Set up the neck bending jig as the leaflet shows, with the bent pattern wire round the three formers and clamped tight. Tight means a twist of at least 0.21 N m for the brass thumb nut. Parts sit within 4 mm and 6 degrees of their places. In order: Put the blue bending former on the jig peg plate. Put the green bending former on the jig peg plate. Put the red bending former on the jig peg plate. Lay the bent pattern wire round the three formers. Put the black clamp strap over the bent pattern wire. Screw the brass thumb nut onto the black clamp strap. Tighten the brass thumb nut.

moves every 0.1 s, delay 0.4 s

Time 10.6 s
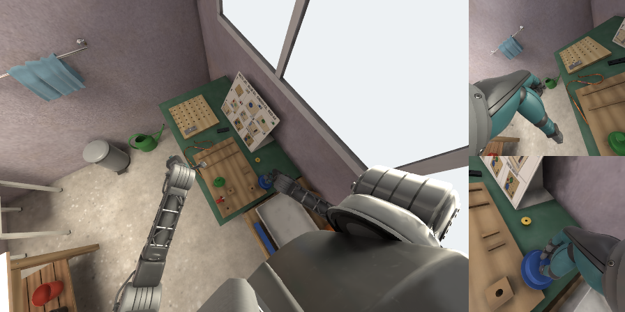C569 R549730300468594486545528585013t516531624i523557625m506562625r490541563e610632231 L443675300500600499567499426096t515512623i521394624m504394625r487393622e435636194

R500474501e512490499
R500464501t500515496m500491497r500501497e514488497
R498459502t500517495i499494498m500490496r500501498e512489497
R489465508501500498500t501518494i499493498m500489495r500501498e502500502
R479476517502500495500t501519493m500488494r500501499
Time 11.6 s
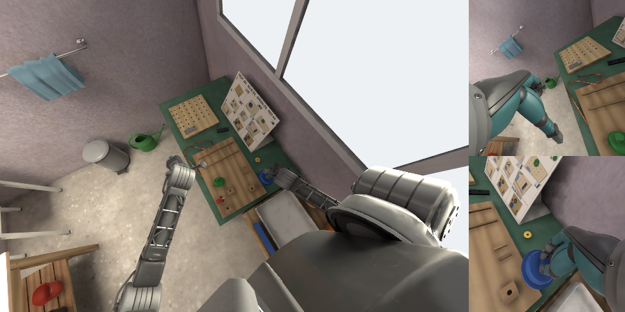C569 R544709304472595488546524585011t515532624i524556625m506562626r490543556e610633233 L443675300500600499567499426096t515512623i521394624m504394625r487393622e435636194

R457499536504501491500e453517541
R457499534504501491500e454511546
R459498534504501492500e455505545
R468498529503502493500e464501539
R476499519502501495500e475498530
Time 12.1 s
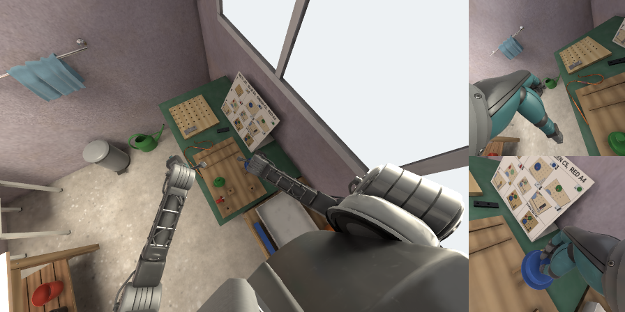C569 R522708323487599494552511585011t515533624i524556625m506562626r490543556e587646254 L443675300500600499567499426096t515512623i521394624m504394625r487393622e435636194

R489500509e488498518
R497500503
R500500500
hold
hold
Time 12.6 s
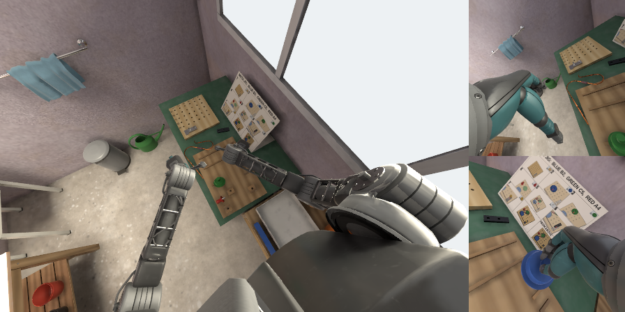C569 R506708337500600500554500584011t515533624i524556625m506562626r490543556e571647272 L443675300500600499567499426096t515512623i521394624m504394625r487393622e435636194

hold
B502499501
B508498503
Rt501518494i498493497m499487494 B517497506
B526495510
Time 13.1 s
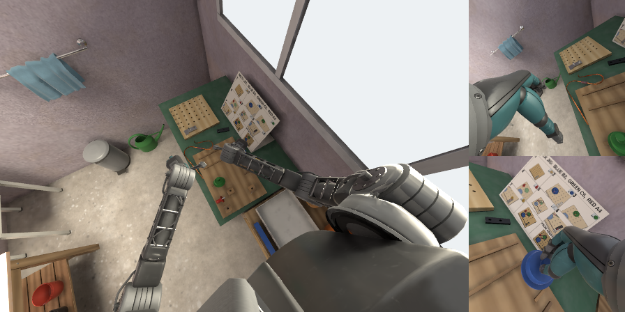C569 R506708337500600500554500584011t515533624i524556625m506562626r490543556e571647272 L443675300500600499567499426096t515512623i521394624m504394625r487393622e435636194

B534492514
B542490517
B549489520
B555487523
B560484525
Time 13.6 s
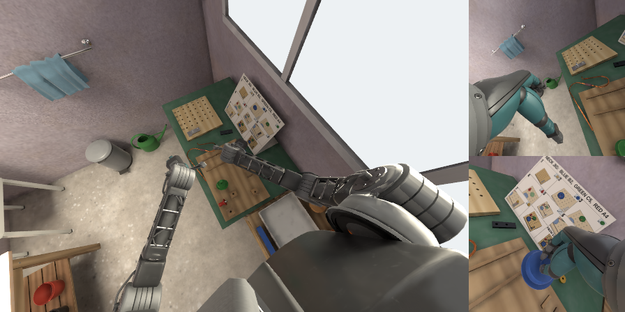C569 R506708337500600500554500584011t515532624i524556625m506562625r490543556e573647270 L443675300500600499567499426096t515512623i521394624m504394625r487393622e436636192

B564482526
B567480528
B569478529
B570476529
B570474529
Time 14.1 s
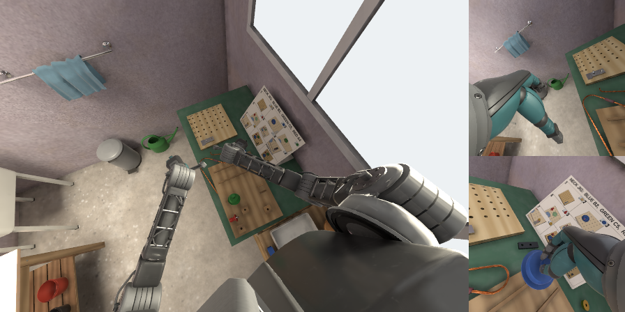C569 R506708337500600500554500584011t515532624i524556625m506562625r490543556e571647272 L443675300500600499567499426096t515512623i521394624m504394625r487393622e435636194

B568473529
B565473528
B560474526
B555474524
B550476522
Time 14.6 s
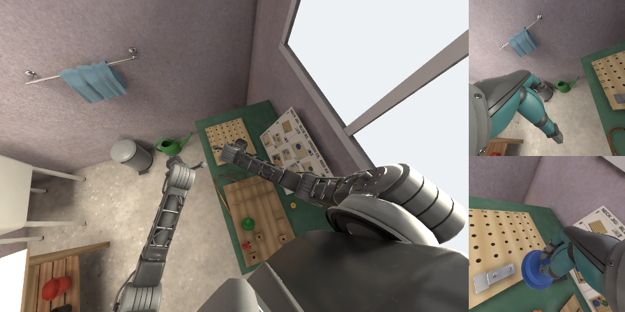C569 R506708337500600500554500584011t515532624i524556625m506562625r490543556e573647268 L443675300500600499567499426096t515512623i521394624m504394625r487393622e436636191

B544478520
B537480517
Rt500518494i498494498m500486494 B530484514
B522488510
B514492506
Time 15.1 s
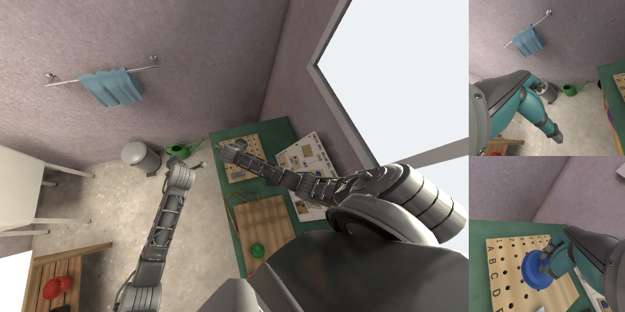C569 R505708337500600500554500584011t515532624i524556625m506562625r490543556e572647270 L442675300500600499567499426096t515512623i521394624m504394625r487393622e436636192

hold
hold
hold
hold
hold
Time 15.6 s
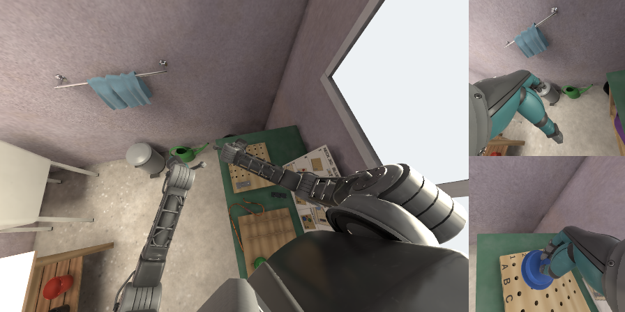C569 R506708337500600500554500584012t515532624i523556625m506561626r490543556e571647272 L443675300500600499567499426096t515512623i521394624m504394625r487393622e435636194

hold
hold
R501503500
R502507500500501500500
R503514499
R503520499
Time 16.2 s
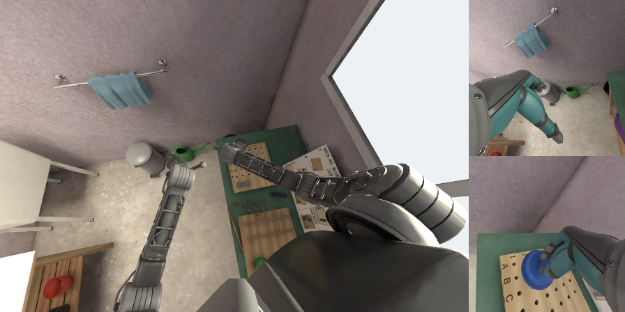C569 R506708337500600500554500584012t515532624i523556625m506561626r490543556e571647272 L443675300500600499567499426096t515512623i521394624m504394625r487393622e435636194

R502524500
R501524500
R500517500
R500510500
R500504500
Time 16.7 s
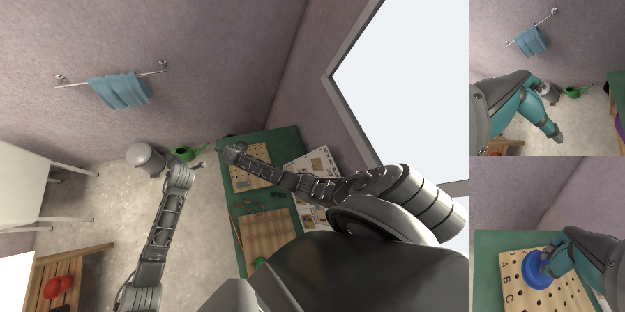C569 R507718337500600500555500584012t515532624i523556625m506561626r490543556e570647271 L443675300500600499567499426096t515512623i521394624m504394625r487393622e435636194

hold
hold
Ri499494498m500486493
hold
hold
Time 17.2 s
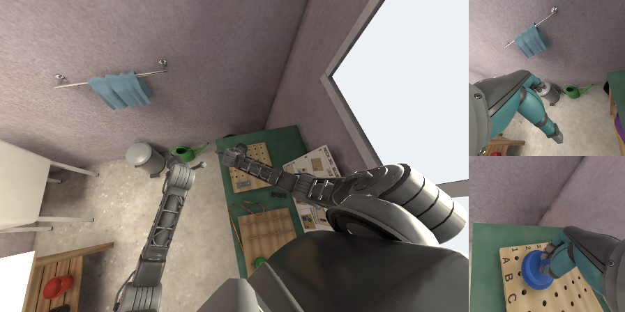C569 R507722337500600500555500584012t515532624i523556625m506561626r490543556e569647271 L443675300500600499567499426096t515512623i521394624m504394625r487393622e435636194

hold
R500500501
R499501502499501499500e499498508
R498501503e498497512
R498501505500500498500e497497512
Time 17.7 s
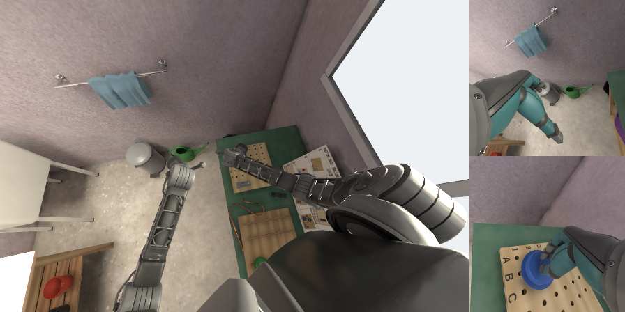C569 R507722337500600500555500584012t515532624i523556625m507561625r490543556e569647271 L443675300500600499567499426096t515512623i521394624m504394625r487393622e435636194

R499503502e497498508
R499504501
R500505500499500500500
R500505500
R500505500
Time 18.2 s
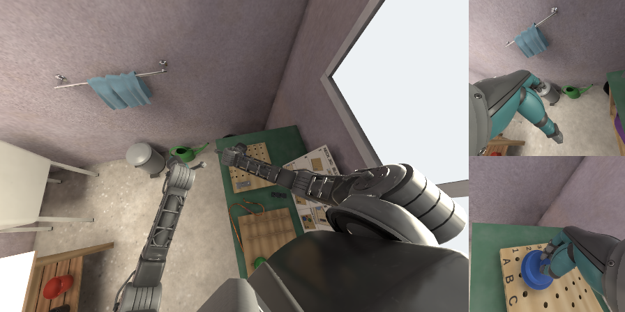C569 R506723338502600499555499583012t515532624i523556625m507561625r490543556e568646276 L443675300500600499567499426096t515512623i521394624m504394625r487393622e435636194

R500505500
R500505500t502519494i499496498m498485492
R500505500
R500505500
R499504500
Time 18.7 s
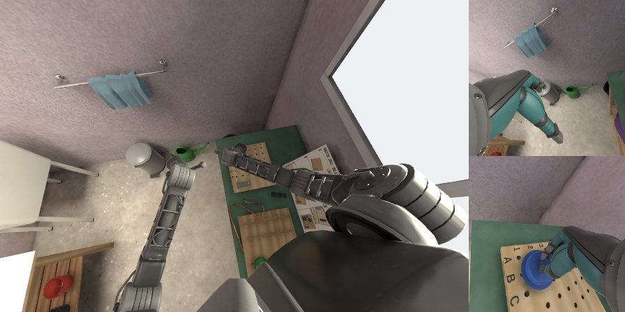C569 R506726338502600499555500583012t515532624i523556625m507561625r490543556e567646276 L443675300500600499567499426096t515512623i521394624m504394625r487393622e435636194

R499504500
R500504501
R501503500
R500500500
hold
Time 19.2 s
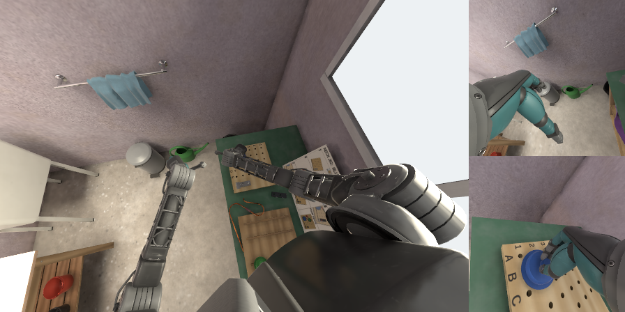C569 R506728338502600499555500583012t516532624i523556624m506561625r490543556e565646276 L443675300500600499567499426096t515512623i521394624m504394625r487393622e435636194

R500500499
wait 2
R500500500
Rt500514496i500497499m500489495
Rt500505499i500499500m500496499
Rt500499500i500501500m500501500
Rt500497500i500503500m500503500
Rt500495500i500505500m500505500
Rt500484499i500518500m500517499r500498504
Rt500485500i500520501m500515500r500499505
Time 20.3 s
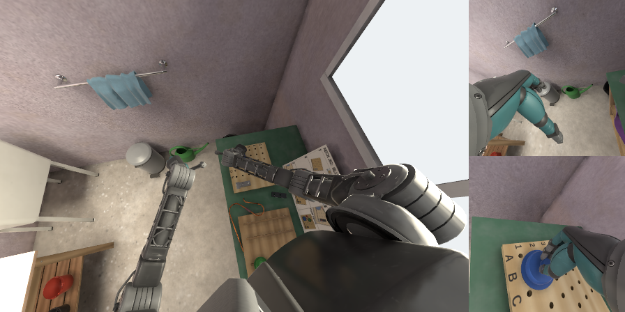C569 R506728338502600499555500583014t516530625i523557625m506562625r490543556e565646276 L443675300500600499567499426096t515512623i521394624m504394625r487393622e435636194

Rt500490500r500499505
Ri500506500r500499506
hold
Rr500499504
hold
R501499500
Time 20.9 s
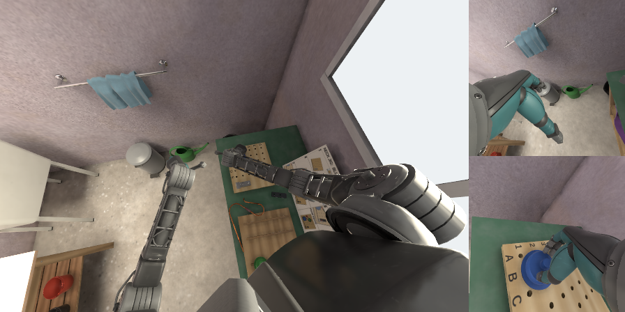C569 R506728338502600499555500583049t515515624i523578625m506579625r490541562e565646276 L443675300500600499567499426096t515512623i521394624m504394625r487393622e435636194

R501496500
R500491500
R499483500
R499476500
R501476500
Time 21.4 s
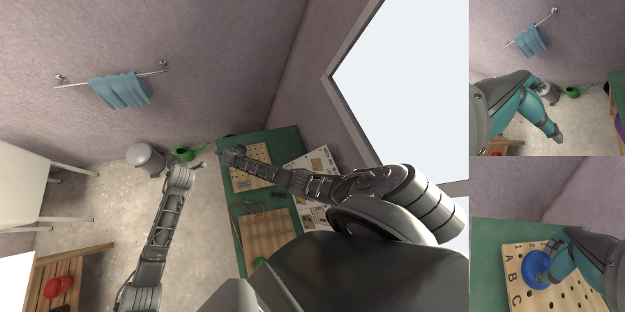C569 R506727338502600499555500583049t515515625i523578625m506579625r490540566e566646276 L443675300500600499567499426096t515512623i521394624m504394625r487393622e435636194

R501480500
R500488500
hold
hold
hold
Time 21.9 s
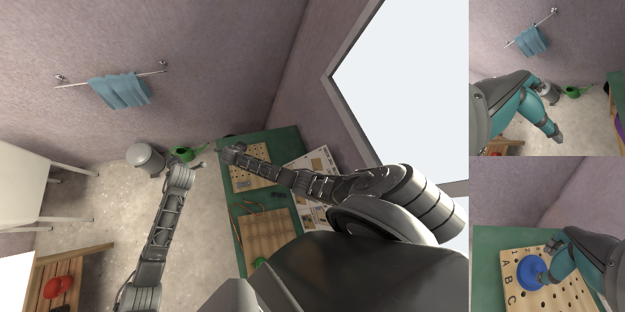C569 R506717338502600499555500583049t515515625i523578625m506579625r490540566e569646275 L443675300500600499567499426096t515512623i521394624m504394625r487393622e435636194

B496502500
B487507499
B474515498
B461523498
B452528498
B448530497
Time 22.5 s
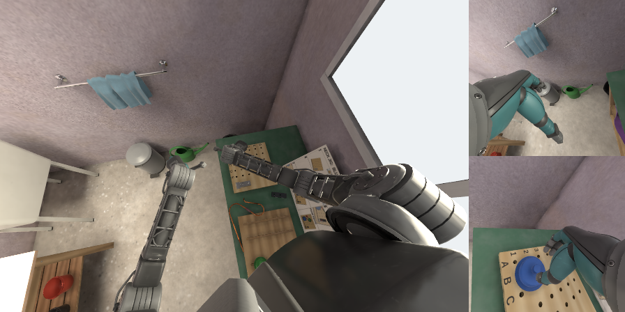C569 R506716338502600499555500583049t516515625i523578625m506579625r490540566e570647275 L442675301500600499567500426096t515512623i521394624m504394625r487393622e435636193

B450529497
B457525497
B468518498
B483510499
hold
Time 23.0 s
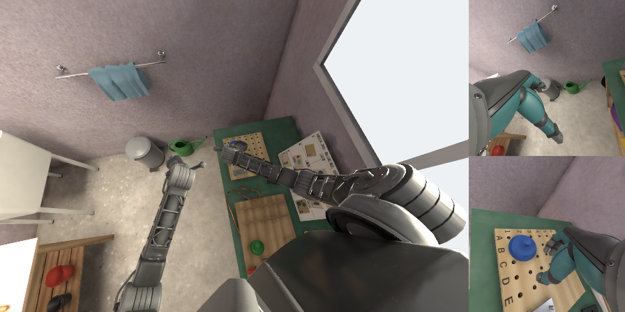C569 R506716338502600498555500583049t515515625i523578625m506579625r490540566e570646272 L443675300500600499567499426096t515512623i521394624m504394625r487393622e436636191

hold
hold
hold
hold
hold
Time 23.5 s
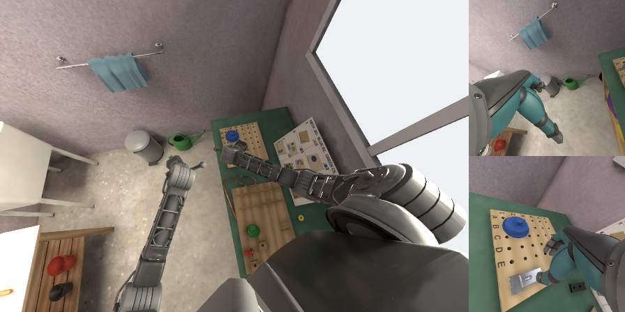C569 R506716338502600499555500583049t515515625i523578625m506579625r490540566e570646275 L442675300500600499567500426096t515512623i521394624m504394625r487393622e435636194

hold
R501500494499500500500t500499500i500502500m500501500
R502500487498500500500
R505500475497500500500
R506501464496500500500
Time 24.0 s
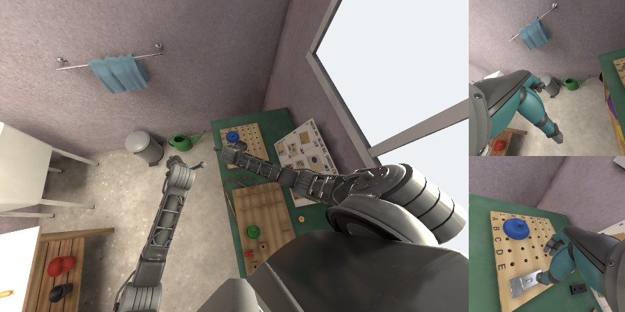C569 R506716338502600499555500583049t515515625i523578625m506579625r490540566e570646275 L443675300500600499567499426096t515512623i521394624m504394625r487393622e435636194

R508501455495500499500
R509501450494500499500
R509500448493500499500e517501477
R509501447493500499500
R509501447493500500500
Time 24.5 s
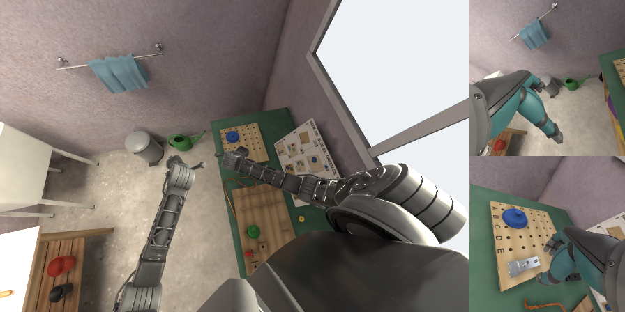C569 R509716323502600493555505583051t515514625i524580625m506580625r490540566e575648268 L443675300500600499567499426096t515512623i521394624m504394625r487393622e435636194

R509501446493500500500
R509501447493499499500
R509501448493499499500e513496478
R509501448493500499500e513495478
R510501447493500499500e512494477
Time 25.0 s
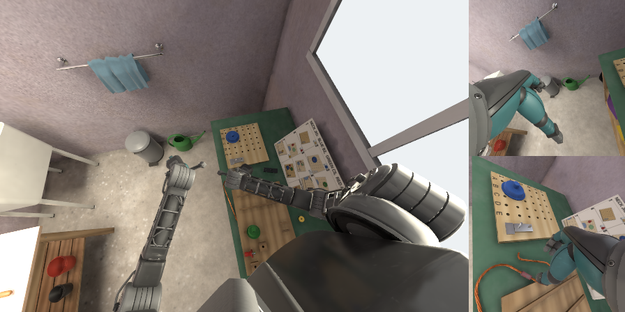C569 R514716295503598481555514582051t515514625i524580625m506580625r490540566e583647254 L443675300500600499567499426096t515512623i521394624m504394625r487393622e435636194

R509501447493500500500e511494476
R509501447493500500500e511493477
R510501448493500499500
R509502448493500499500
R508505452494500499500
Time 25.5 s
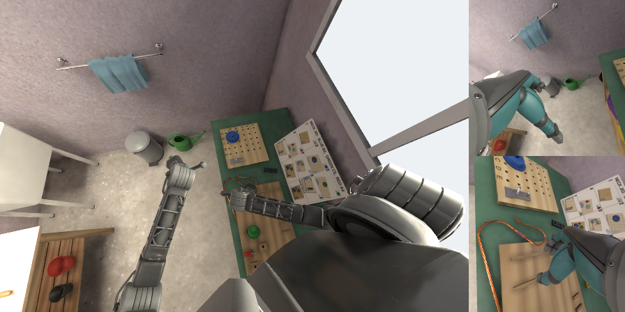C569 R518716268504595469555524580051t515514625i524580625m506580625r490540566e589645242 L443675300500600499567499426096t515512623i521394624m504394625r487393622e435636194

R508508459496500500500
R506510469497500500500
R504512478
R502510487
R501507493
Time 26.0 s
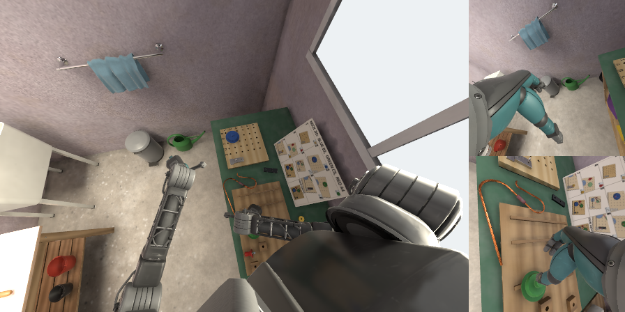C569 R523718242505591460555531577051t515514625i524580625m506580625r490540566e593641231 L443675300500600499567499426096t515512623i521394624m504394625r487393622e435636194

R501504497
R500501499
hold
hold
hold
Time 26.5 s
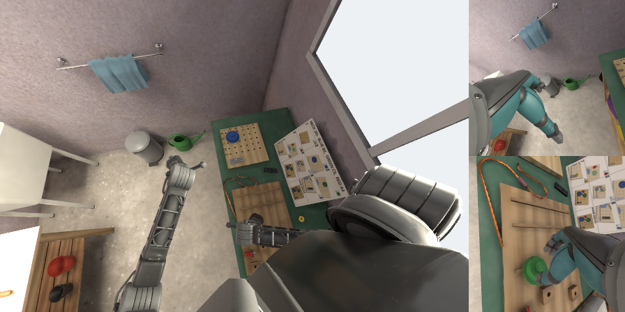C569 R524722236505591459555532577051t515514625i524580625m506580625r490540566e593640228 L443675300500600499567499426096t515512623i521394624m504394625r487393622e435636194

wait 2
R502505499499500500500t500505500i500495500m500495500e501501504
R504510498498500500500
R504513497t500505500m500495500
R502513495t499504500i500496500m500495500
R501508496t499504500i500496500m500495500
Rt500504500i500496500m501495500
Rt500505500i500496500m501495500
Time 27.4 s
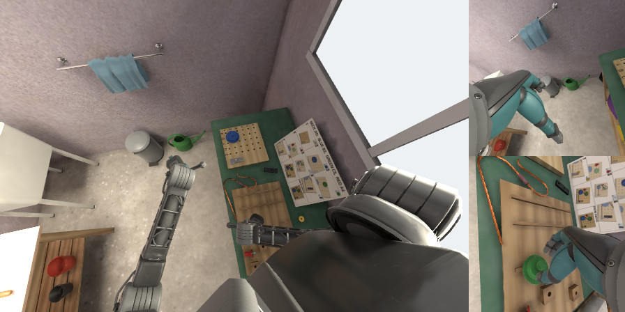C569 R525725235505590457555534576043t516518625i523576625m506576625r490540566e593640229 L443675300500600499567499426096t515512623i521394624m504394625r487393622e435636194

R500500500t500505500i500496500m500495500
Rt500505500i500496500m500495500
Rt500505500i500496500m500495500
Rt500505500i500496500m500495500
Rt500505500i500496500m500495500
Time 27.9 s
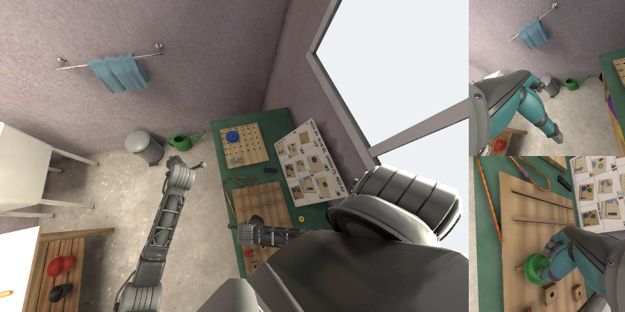C569 R525728234505590457555534576030t515524625i523570625m507568625r490540566e593640229 L443675300500600499567499426096t515512623i521394624m504394625r487393622e435636194

Rt500500499i500496500m500495500
Ri500496500m500500499
Ri500496500m500500499
Ri500496500
Ri500496500
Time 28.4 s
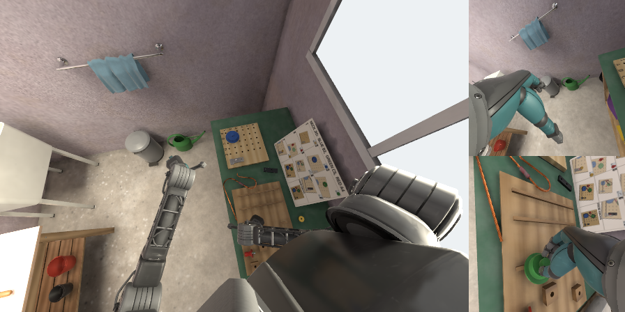C569 R525728234505590457555534576019t515529625i523563625m507561626r490540566e593640229 L443675300500600499567499426096t515512623i521394624m504394625r487393622e435636194

Ri500495500
Rt500503500i500499500m500499500
Rt501509499i499498499m500497499r500500498
Rt501510498i499498498m500496499r500500497
R500498500i499496498
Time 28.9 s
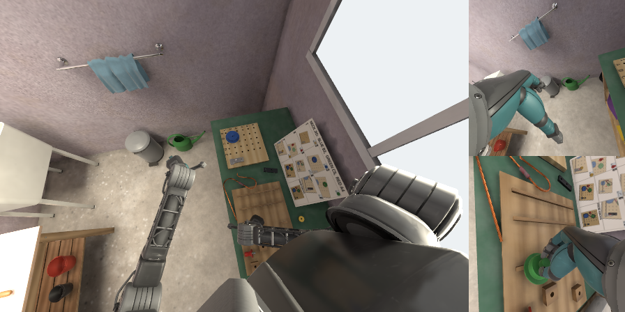C569 R525728234505590457555534576018t515527624i524558626m507561625r490540566e593640229 L443675300500600499567499426096t515512623i521394624m504394625r487393622e435636194

R500495500t501510497i499495498m499495498r500500497
R500489500t501512497i499493498r500500497
R500482500
R500474500t501512497i499492498m500493498r500501497
R500469502t501514496i498491497m500492497
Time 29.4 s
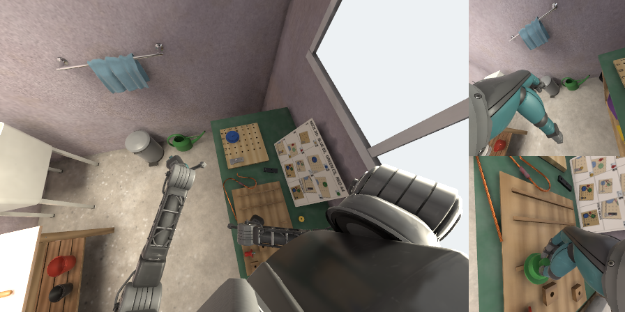C569 R525727234505590457555534576015t515530624i524559625m507561625r490540563e593640229 L443675300500600499567499426096t515512623i521394624m504394625r487393622e435636194

R500469509501500500500t501516495i498490497m500491497r500501497
R500472517502501500500t502519494i498490496m500491496e506500506
R501480529503502500500r500501498
R501489540503502500500
R501495549504502499500r500501499
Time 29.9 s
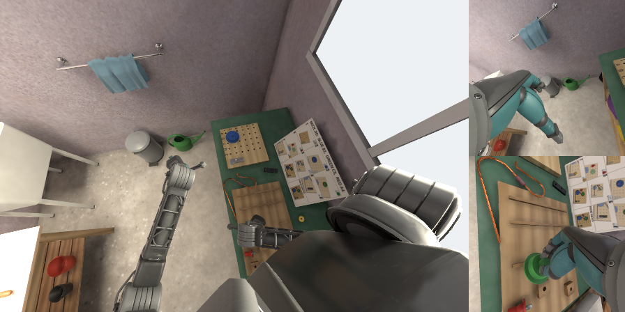C569 R525714235504590457555533577014t515530624i523558625m506560625r490541558e597638228 L443675300500600499567499426096t515512623i521394624m504394625r487393622e435636194

R501498552505503499500
R501499553505503500500
R502500553505503500500e497506523
R501499553505503500500e496506525
R501499554506503500500
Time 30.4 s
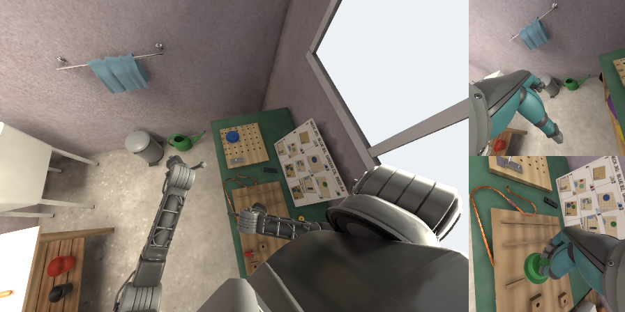C569 R526708253504593462558529576013t515530624i524558625m507559625r490542556e597640235 L443675300500600499567499426096t515512623i521394624m504394625r487393622e435636194

R501499553506503500500
R502500553505503500500
R502500553505502500500
R501499553505503500500
R501499553505503500500e491503526
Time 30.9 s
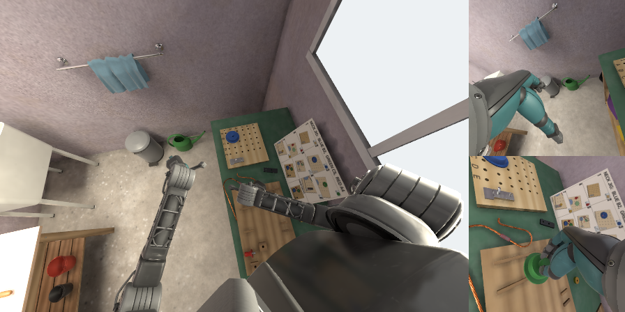C569 R526708281502596471562522575013t515530624i524558625m507559625r490543556e595644246 L443675300500600499567499426096t515512623i521394624m504394625r487393622e435636194

R501499553505503500500e491502528
R502499554506503500500
R501499553506503500500
R501499552505503500500
R502499553505502500500
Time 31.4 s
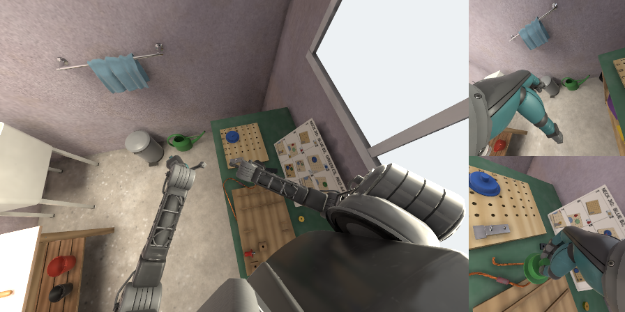C569 R527708311501598480566515574013t515530624i524558625m507559625r490543556e590646259 L443675300500600499567499426096t515512623i521394624m504394625r487393622e435636194

R502499552505502500500
R501500552506503500500
R501499553506503500500
R501499553505503500500e484493530
R502502550505503500500
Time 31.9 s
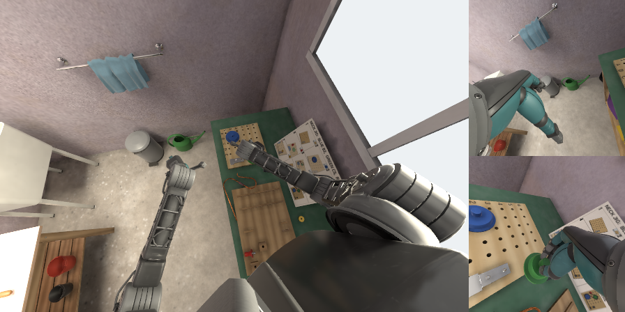C569 R528708336500599488569509572013t515530624i524558625m507559625r490543556e583645272 L443675300500600499567499426096t515512623i521394624m504394625r487393622e435636194

R501506545505502500500
R501514534504502500500
R500520524
R500525512
R499525504501500500500
